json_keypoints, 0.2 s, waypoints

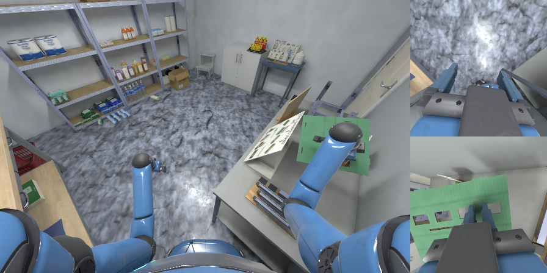R 461 -613 1112, 12 -68 -72, -85 30 -43, 18. L 504 294 883, 34 7 -94, 1 -100 -7, 94. Base. Camera 110 1 1601, 68 1 -74, 1 -100 0
{"right": {"points": [445.9, -531.0, 1198.7, 477.1, -618.4, 1120.3, 444.7, -607.0, 1103.9]}, "left": {"points": [463.8, 285.6, 995.7, 504.8, 236.7, 879.2, 503.5, 350.4, 886.7]}, "base": [0.0, 0.0, 0.000]}

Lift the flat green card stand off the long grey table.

{"right": {"points": [452.7, -489.1, 1231.7, 491.2, -579.4, 1162.0, 473.2, -577.9, 1153.0]}, "left": {"points": [463.9, 285.6, 995.7, 504.9, 236.5, 879.3, 503.6, 350.2, 886.7]}}
